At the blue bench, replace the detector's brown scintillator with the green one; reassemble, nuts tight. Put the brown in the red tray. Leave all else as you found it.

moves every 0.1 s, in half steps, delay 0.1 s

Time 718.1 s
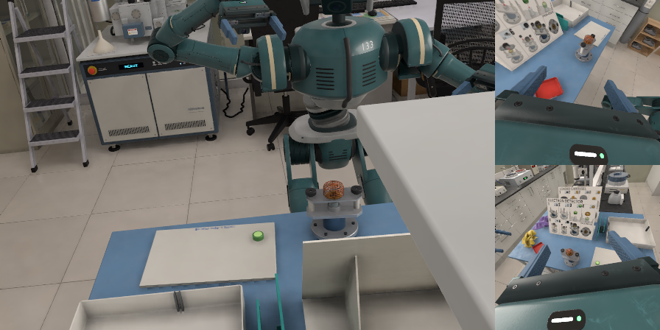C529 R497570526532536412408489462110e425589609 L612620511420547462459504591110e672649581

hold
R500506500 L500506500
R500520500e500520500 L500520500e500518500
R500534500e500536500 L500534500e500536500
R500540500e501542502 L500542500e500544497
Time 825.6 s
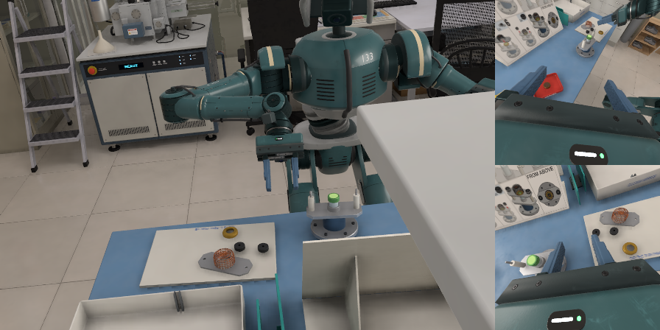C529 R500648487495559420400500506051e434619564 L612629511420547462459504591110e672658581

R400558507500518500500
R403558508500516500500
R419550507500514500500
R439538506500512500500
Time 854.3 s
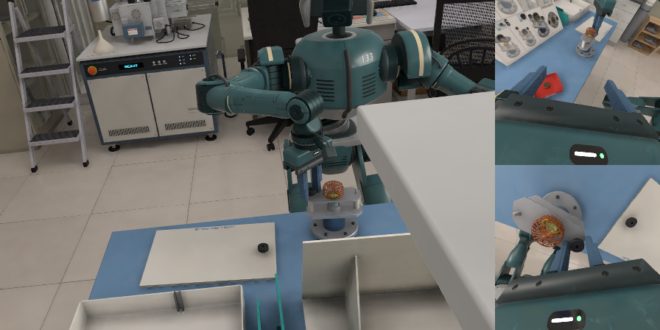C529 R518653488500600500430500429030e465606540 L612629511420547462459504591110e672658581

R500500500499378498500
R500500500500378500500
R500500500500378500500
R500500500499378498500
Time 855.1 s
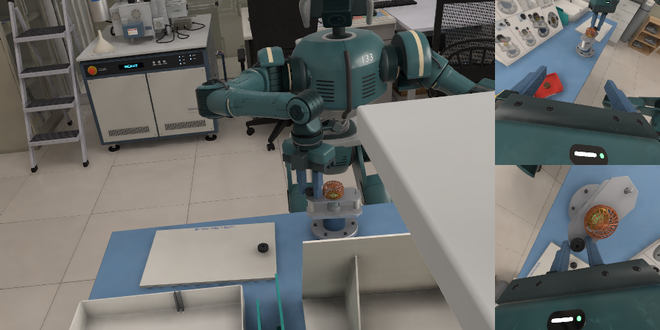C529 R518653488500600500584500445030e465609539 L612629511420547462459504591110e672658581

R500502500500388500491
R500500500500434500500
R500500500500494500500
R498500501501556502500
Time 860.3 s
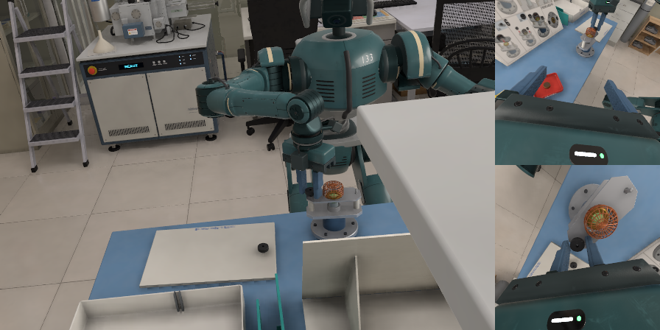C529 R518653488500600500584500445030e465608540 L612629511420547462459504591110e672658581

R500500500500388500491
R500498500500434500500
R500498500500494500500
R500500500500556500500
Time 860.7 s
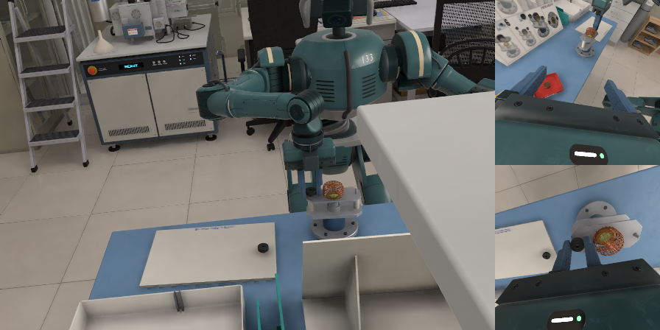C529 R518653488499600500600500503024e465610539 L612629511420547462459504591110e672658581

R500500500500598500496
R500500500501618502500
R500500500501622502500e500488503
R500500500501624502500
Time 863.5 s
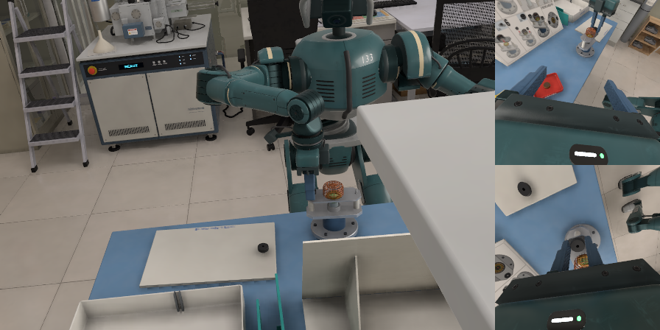C529 R518653488500600500512500599031e465601541 L612629511420547462459504591110e672658581

R500500500499400498500
R500500500499382498500
R500500500499378498500
R500500500500378500500
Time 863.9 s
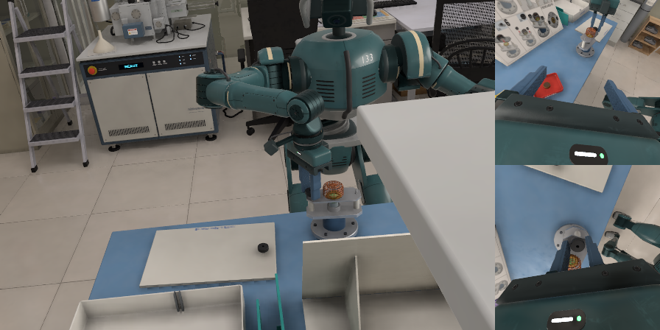C529 R518653488500600500444500583030e465603541 L612629511420547462459504591110e672658581

R499500498500378500500e500502500
R500500500499378498500
R500498500499378498500
R498500501499378498500
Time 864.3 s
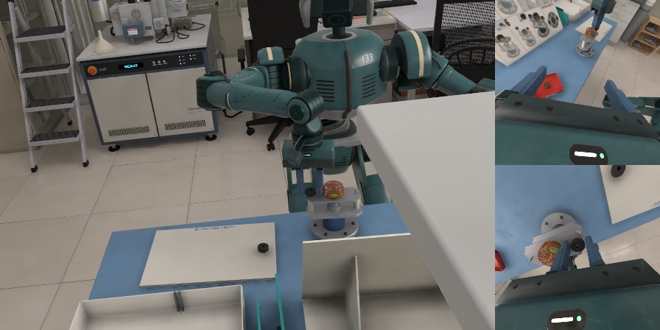C529 R518653488500600500400500509030e465604540 L612629511420547462459504591110e672658581

R500500500499378498500
R500502500499378498500
R500500500500378500500
R500500500500378500500
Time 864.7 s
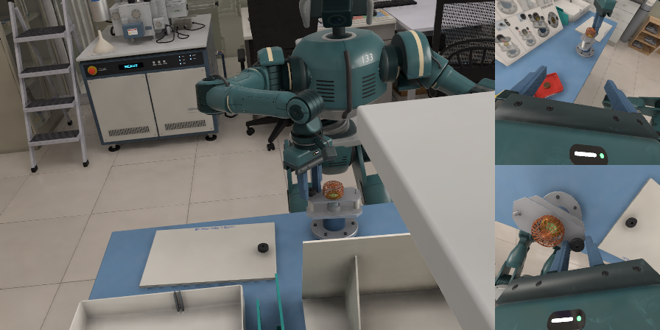C529 R518653488500600500430500429030e465606540 L612629511420547462459504591110e672658581

R500500500499378498500e500500500
R500500500499378498500
R500498500499378498500
R500500500500378500500
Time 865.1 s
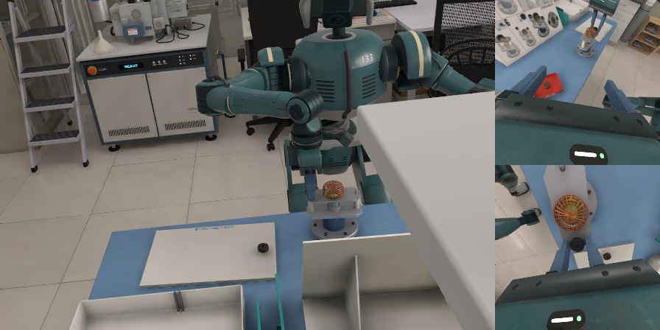C529 R518653488500600500511500401030e465607540 L612629511420547462459504591110e672658581

R499500498500380500500
R500500500500378497500
R500500500500378497500
R500500500499378498500e500498500
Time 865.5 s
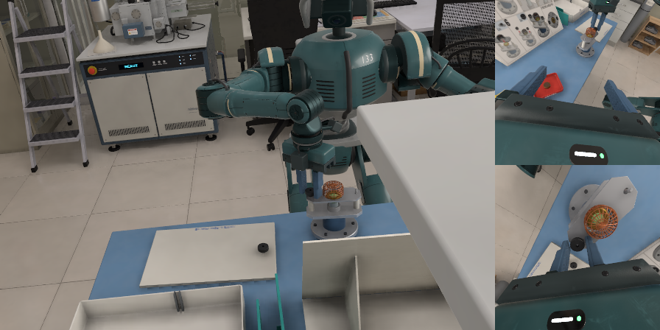C529 R518653488500600500584500445030e465609539 L612629511420547462459504591110e672658581

R500500500497388500490
R500498500500436500500
R500500500500494500500
R500500500501556502500
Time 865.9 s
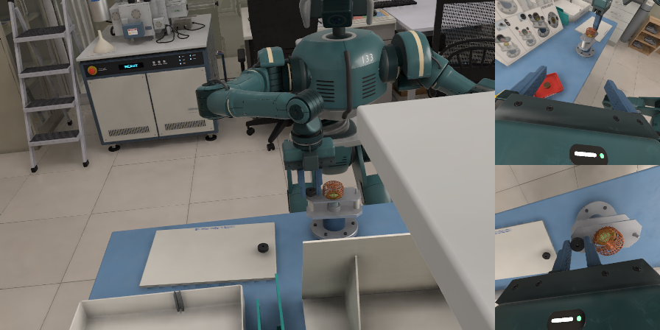C529 R518653488500600501600500503024e465609539 L612629511420547462459504591110e672658581

R500500500501598502500
R500500500501618502500
R500500500501622502500
R500500500501624502500
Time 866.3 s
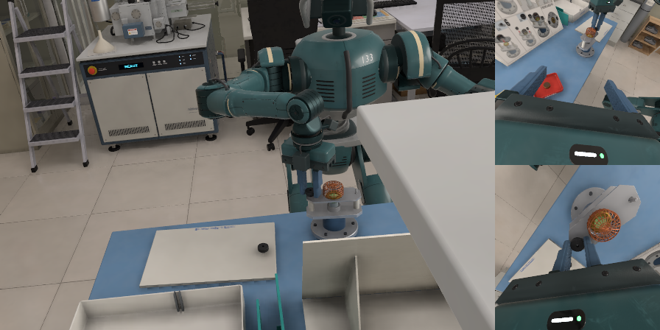C529 R518653488500600500579500438024e465609539 L612629511420547462459504591110e672658581

R500500500501624502500
R500500500501624502500
R500500500501622502500e501486502
R500500500501622502500
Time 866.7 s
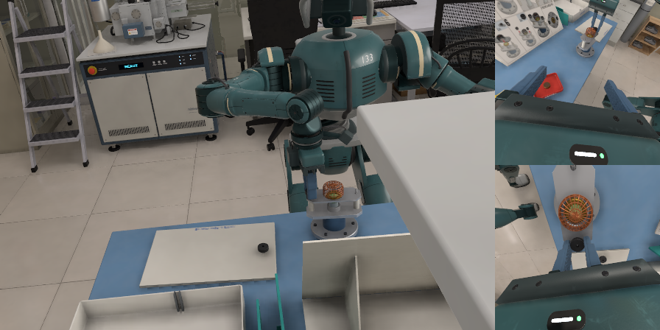C529 R518653488500600500501500400024e464608540 L612629511420547462459504591110e672658581

R500500500501622502500
R500500500501624502500
R500500500501624502500
R499500498501622502500
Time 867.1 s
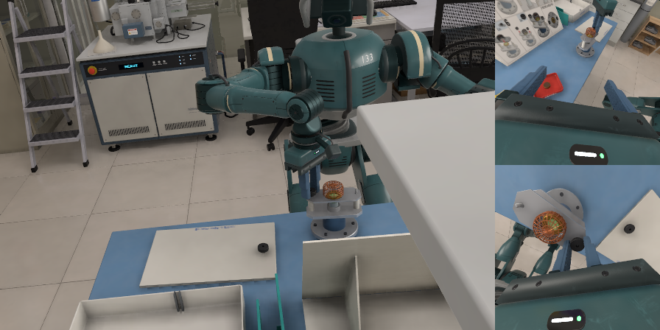C529 R518653488500600500423500436024e464606540 L612629511420547462459504591110e672658581

R499500498501622502500
R499500498501624502500
R499502498501624502500e503484503
R499502498501622502500
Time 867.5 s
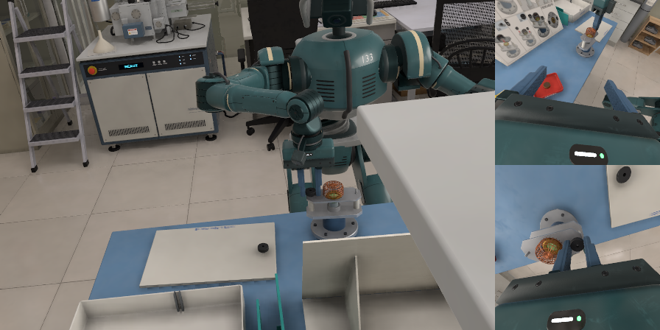C529 R518653488500600500402500519024e465605540 L612629511420547462459504591110e672658581

R499502498501622502500
R499502498503624503500
R499502498503624503500
R499502498501622502500
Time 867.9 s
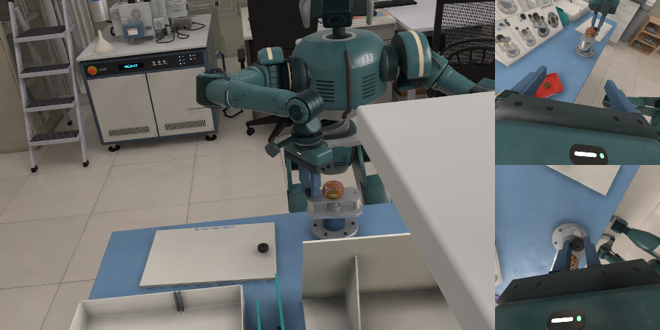C529 R518653488500600500453500588024e465602541 L612629511420547462459504591110e672658581

R499502498501614502500
R500502500501574502500
hold
hold
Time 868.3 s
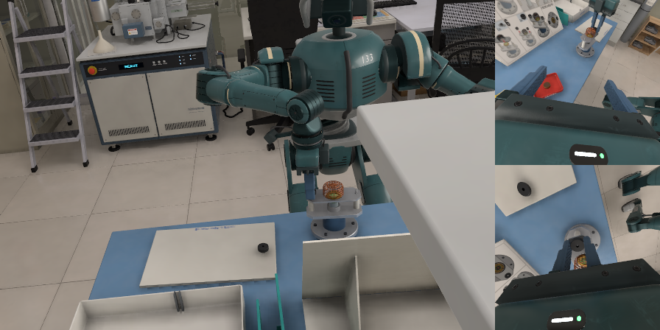C529 R518653488500600500517500599024e465601541 L612629511420547462459504591110e672658581

R500500500500500500500
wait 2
R500500500500488500514
R500500500500470500505
R500500500500434500500
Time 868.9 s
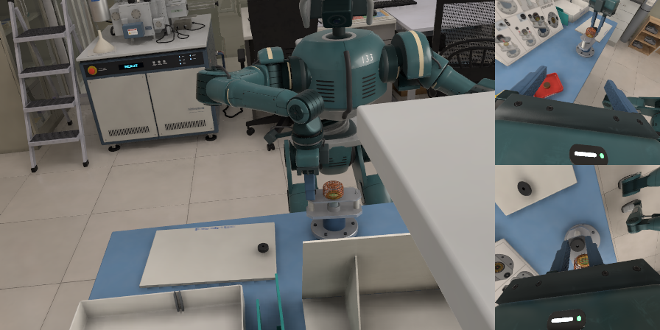C529 R518653488500600500511500599034e465601541 L612629511420547462459504591110e672658581

R500500500499400498500
R499502498499382498500
R499500498499378498500e499504498
R500500500499378498500
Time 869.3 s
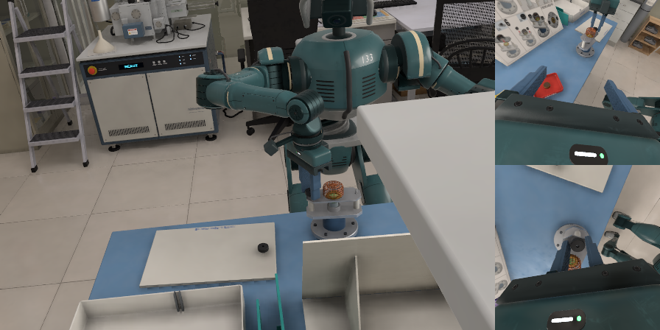C529 R518653488500600500443500582029e465603541 L612629511420547462459504591110e672658581

R500500500499378498500
R500502500500380500500
R500500500499380498500
R501500502499378498500
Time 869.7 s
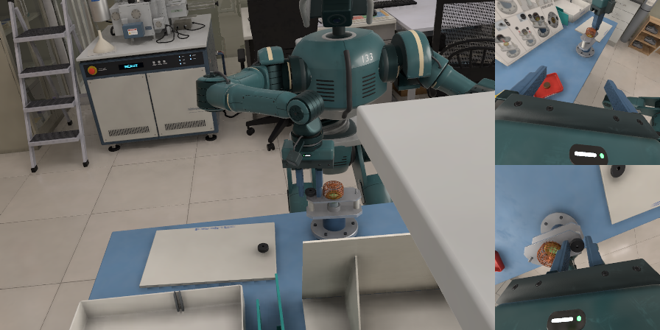C529 R518653488500600501400500509029e465605540 L612629511420547462459504591110e672658581

R498500501499378498500
R499500498499378498500
R500500500499378498500e500502500
R500500500499378498500
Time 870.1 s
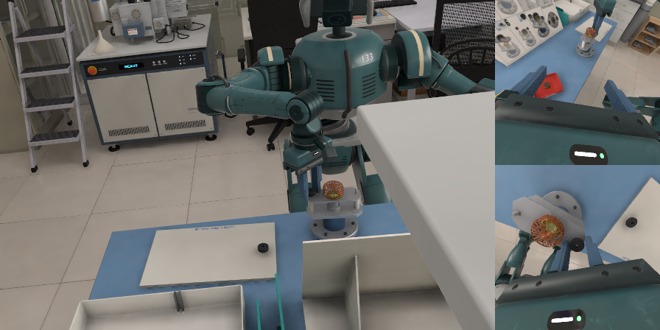C529 R518653488500600500430500429029e465607540 L612629511420547462459504591110e672658581

R500498500499378498500
R500500500499378498500
R500500500499378498500
R500500500500378500500
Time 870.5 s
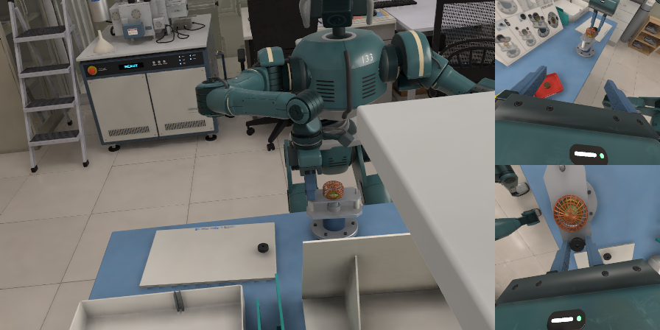C529 R518653488500600500511500401029e464608540 L612629511420547462459504591110e672658581

R500500500500378500500e502502499
R500502500499378498500
R500500500499380498500
R500500500499380498500
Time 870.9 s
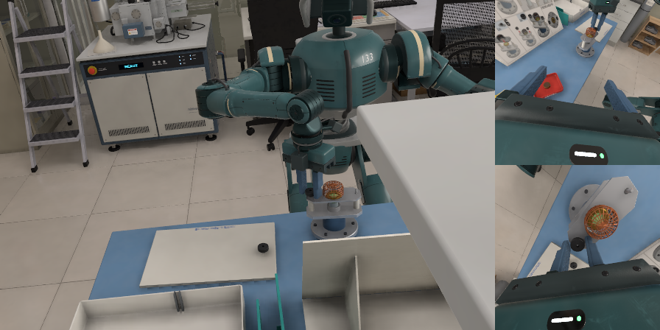C529 R518653488500600500584500445029e464609539 L612629511420547462459504591110e672658581

R502500499500386500491
R500500500500434500500
R500500500500494500500
R498500501500556500500
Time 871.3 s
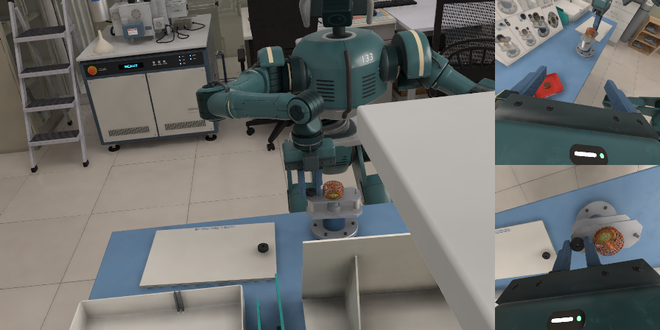C529 R518653488500600500600500503024e465610539 L612629511420547462459504591110e672658581

R500500500501598502500e500490503
R500500500501618502500
R500500500501622502500
R500500500501624502500
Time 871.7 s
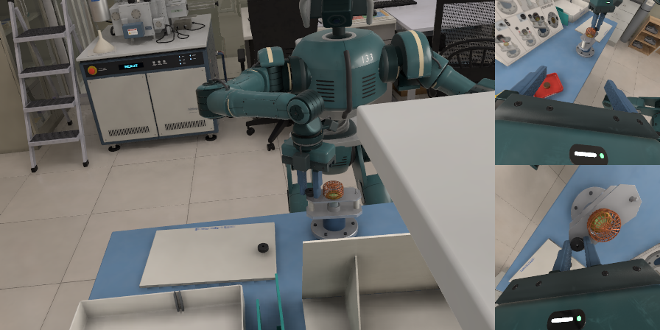C529 R518653488500600500579500438024e465609539 L612629511420547462459504591110e672658581

R500500500501624502500
R500500500501622502500
R500500500501622502500
R500500500501624502500e500488503
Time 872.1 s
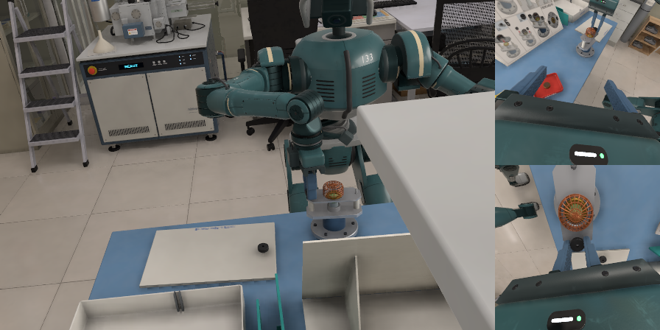C529 R518653488500600500502500400024e465608540 L612629511420547462459504591110e672658581

R502500499501624502500
R502500499501622502500
R502500499500622500500
R500500497498622501500
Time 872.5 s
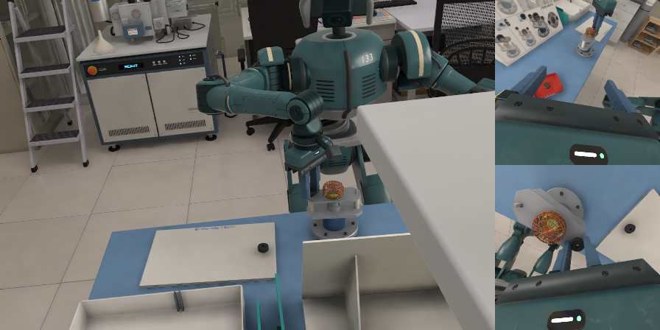C529 R518653488500600501424500436024e465607540 L612629511420547462459504591110e672658581

R500500497500624503500
R500500497501624502500e501488502
R500502497501622502500
R499502498500622503500
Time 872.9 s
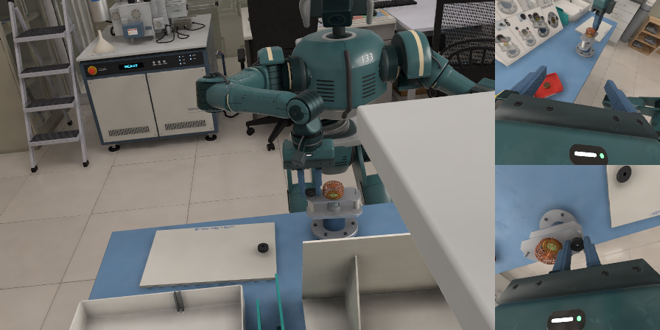C529 R518653488500600501402500519024e465605540 L612629511420547462459504591110e672658581

R499502498500624503500
R499502498501624502500
R499502498501622502500
R499502498503622503500e505484503
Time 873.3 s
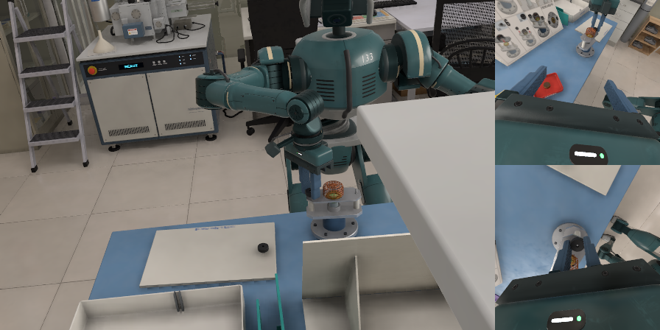C529 R518653488500600500453500588024e465603541 L612629511420547462459504591110e672658581

R499502498503614503500
R499502498501574502500
R499502498500530500500
hold
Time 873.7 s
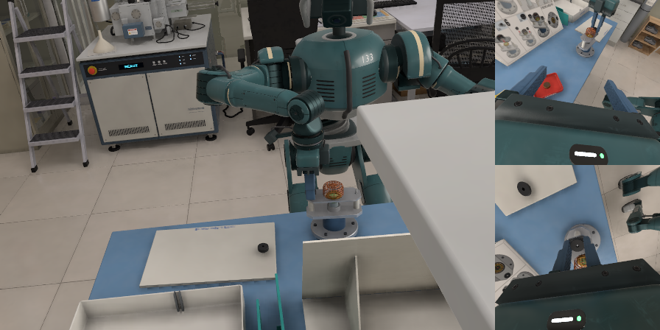C529 R518653488500600500516500599024e465601541 L612629511420547462459504591110e672658581

hold
R499502498500488500515
R499502498500470500506
R500500500500432500500
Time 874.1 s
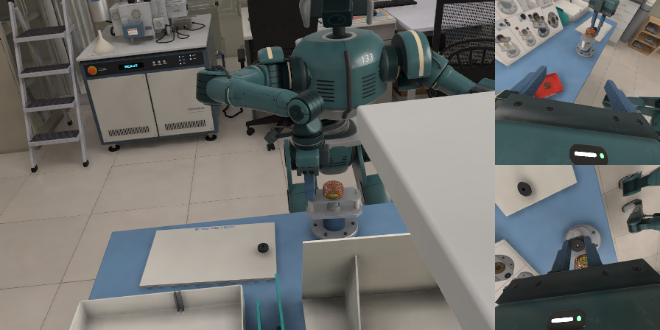C529 R518653488500600500512500599031e465601541 L612629511420547462459504591110e672658581

R501498502500398500500
R500500500499380498500
R500500500500376497500
R498500501499376498500
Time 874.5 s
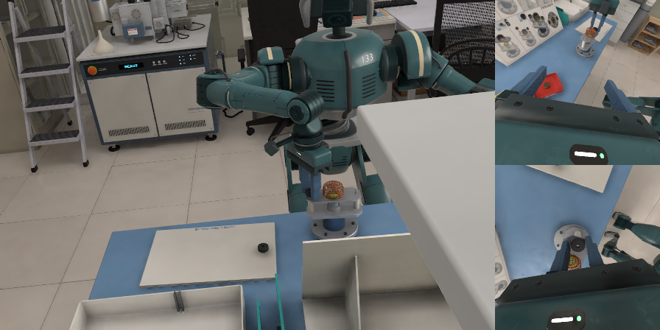C529 R518653488500600500443500582030e465603541 L612629511420547462459504591110e672658581

R500500500499376498500
R500500500499376498500e500500500
R500500500499376498500
R500500500499376498500
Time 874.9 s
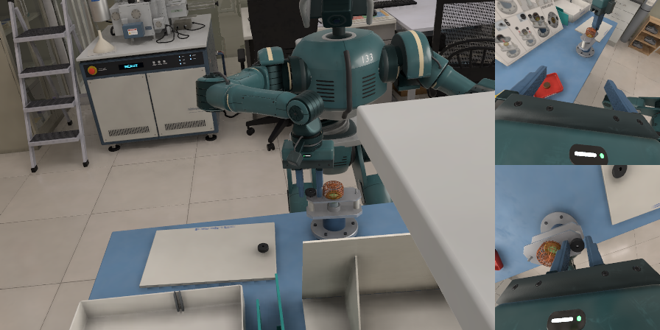C529 R518653488500600500400500507030e465605540 L612629511420547462459504591110e672658581

R500500500499386498487
R500502500500426500500
R500500500
hold
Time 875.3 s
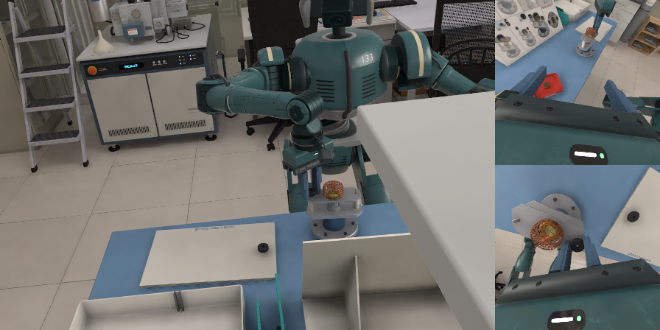C529 R518653488500600501417500444024e465606540 L612629511420547462459504591110e672658581

hold
R500500500500500500492
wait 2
R500500500500528500500
R500500500500554500500
R500500500500560500500
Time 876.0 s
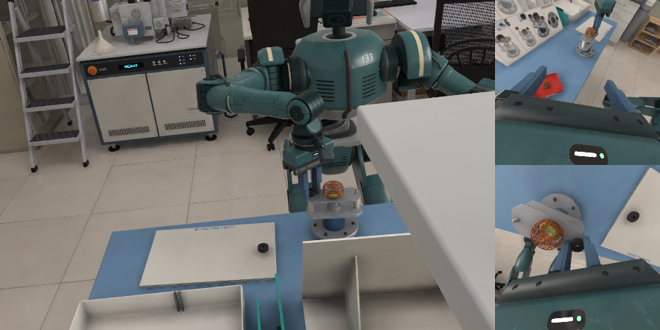C529 R518653488500600501414500450023e465606540 L612629511420547462459504591110e672658581

R500500500500556500500
R500500500501554502500
R500500500501552502500
R500500500500552500500
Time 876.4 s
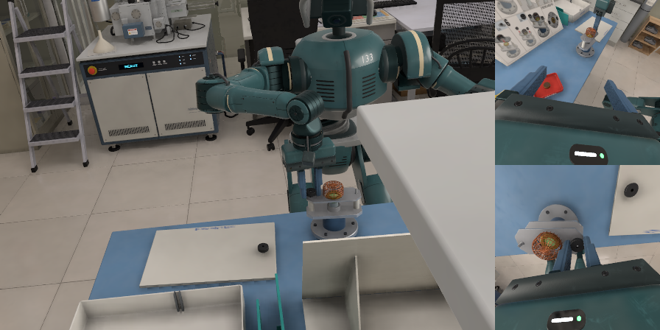C529 R518653488500600500401500489023e465606540 L612629511420547462459504591110e672658581

R500500500500552500500
R500500500501554502500
R500500500501554502500
R500500500500552500500
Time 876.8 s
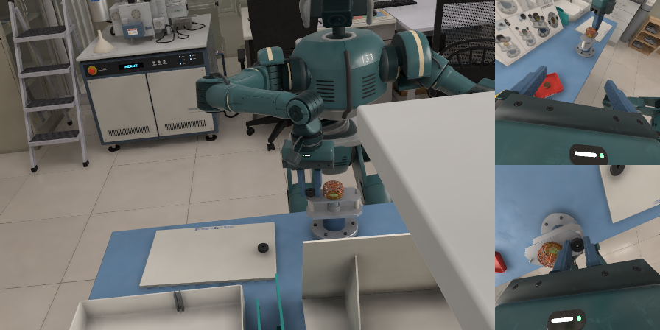C529 R518653488500600500404500527023e465605540 L612629511420547462459504591110e672658581

R500500500500552500500e500490503
R500500500501554502500
R500500500501552502500
R500500500500540500500
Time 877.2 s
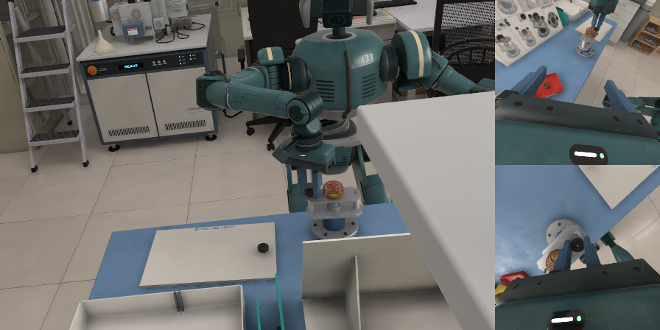C529 R518653488500600500421500561023e465604541 L612629511420547462459504591110e672658581

R500500500500528500500
R500500500500490500500
hold
hold
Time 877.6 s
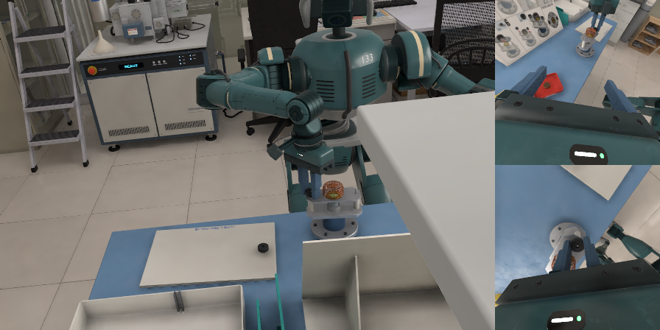C529 R518653488500600500431500572024e465603541 L612629511420547462459504591110e672658581

hold
hold
R500500500500498500515
R500500500500498500507
hold
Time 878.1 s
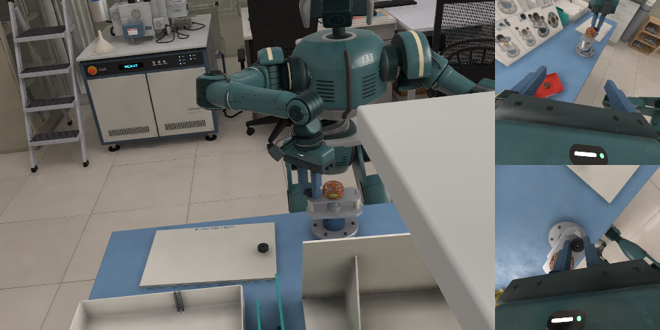C529 R518653488500600500428500569028e465604541 L612629511420547462459504591110e672658581

hold
R500494500
R500480500
R496466498500492500500
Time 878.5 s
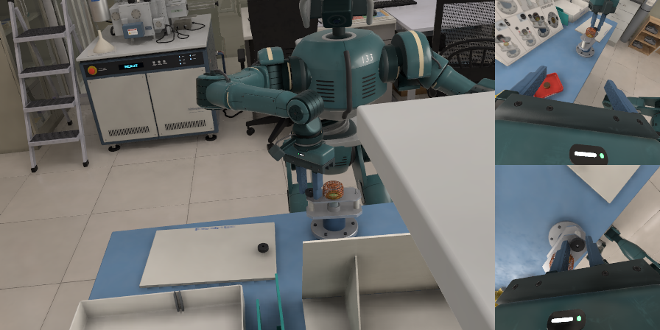C529 R518652488500600500427500569030e465603541 L612629511420547462459504591110e672658581

R488456492500478500500
R473464481500456500500
R455488470499430498500
R444512464499412498507
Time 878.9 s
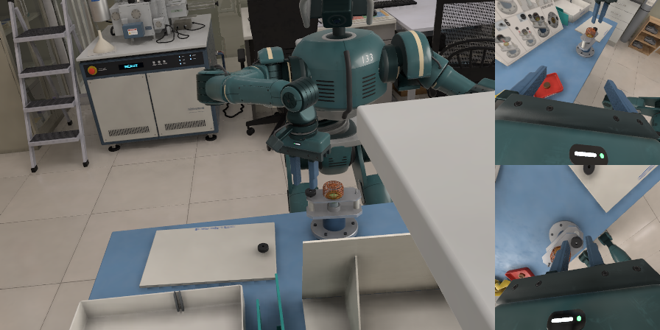C529 R514645485500600501414500550030e465601541 L612629511420547462459504591110e672658581

R439526460499404498500
R439538460497400500500
R440556462497400500500
R442568463497404500500
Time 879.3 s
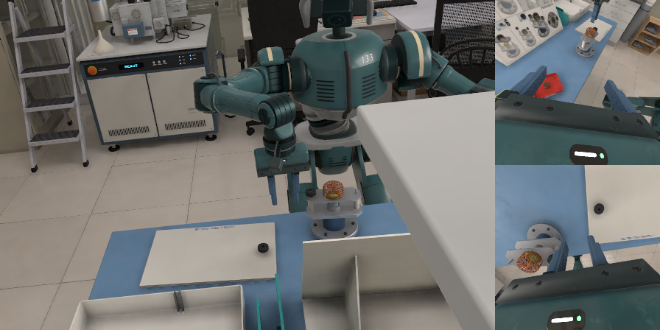C529 R502651477500600500401500483037e463606541 L612629511420547462459504591110e672658581

R443570465500410500500
R451560468498422501500
R465544478497440500500
R477526486497462500500
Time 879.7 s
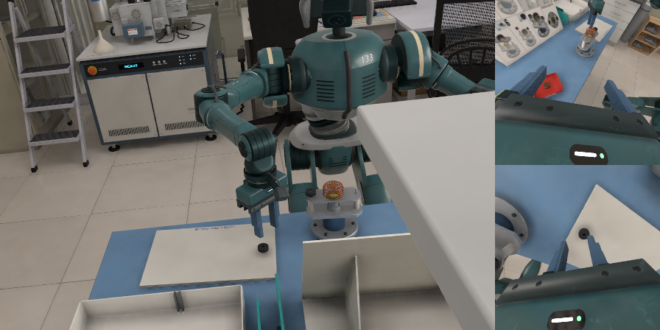C529 R491664471500600500429500430037e462613540 L612629511420547462459504591110e672658581

R489512494
R499502498500496500500
hold
hold
hold
